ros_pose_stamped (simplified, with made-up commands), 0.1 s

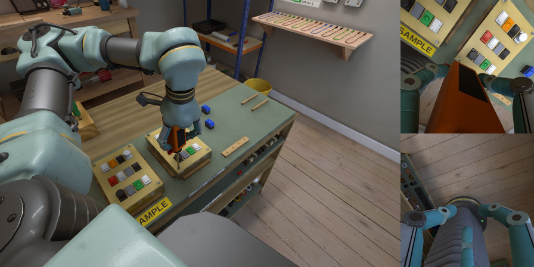R 443 -336 147, 0 0 -100, -89 -46 0, 38, tips 0 -27 146, 23 14 146, -23 13 147. L 344 295 202, 4 13 -99, 57 81 13, 34, tips 0 23 143, 36 -16 146, -12 3 140. Base. Head 36 46. Camera 89 45 582, 57 41 -72, 58 -81 0
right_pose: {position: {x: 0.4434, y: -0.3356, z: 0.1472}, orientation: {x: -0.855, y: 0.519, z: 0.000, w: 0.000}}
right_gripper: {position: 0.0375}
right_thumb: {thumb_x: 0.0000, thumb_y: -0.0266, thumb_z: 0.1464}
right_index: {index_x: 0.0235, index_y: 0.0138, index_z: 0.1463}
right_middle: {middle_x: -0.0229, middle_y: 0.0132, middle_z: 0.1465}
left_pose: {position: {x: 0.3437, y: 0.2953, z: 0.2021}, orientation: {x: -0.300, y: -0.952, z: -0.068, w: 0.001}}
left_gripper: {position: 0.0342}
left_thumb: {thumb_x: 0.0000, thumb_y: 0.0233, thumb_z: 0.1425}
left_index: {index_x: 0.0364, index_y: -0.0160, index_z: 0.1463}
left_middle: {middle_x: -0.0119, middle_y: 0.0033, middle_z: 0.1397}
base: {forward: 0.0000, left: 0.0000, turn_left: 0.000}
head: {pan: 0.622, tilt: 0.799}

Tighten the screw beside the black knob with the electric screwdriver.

right_pose: {position: {x: 0.4440, y: -0.3351, z: 0.1471}, orientation: {x: -0.855, y: 0.519, z: 0.000, w: -0.001}}
right_gripper: {position: 0.0376}
right_thumb: {thumb_x: 0.0000, thumb_y: -0.0267, thumb_z: 0.1463}
right_index: {index_x: 0.0235, index_y: 0.0139, index_z: 0.1462}
right_middle: {middle_x: -0.0231, middle_y: 0.0132, middle_z: 0.1465}
left_pose: {position: {x: 0.3432, y: 0.2969, z: 0.1928}, orientation: {x: -0.300, y: -0.951, z: -0.067, w: 0.003}}
left_gripper: {position: 0.0193}
left_thumb: {thumb_x: 0.0000, thumb_y: 0.0082, thumb_z: 0.1356}
left_index: {index_x: -0.0076, index_y: 0.0049, index_z: 0.1243}
left_middle: {middle_x: 0.0071, middle_y: 0.0043, middle_z: 0.1277}
head: {pan: 0.621, tilt: 0.799}
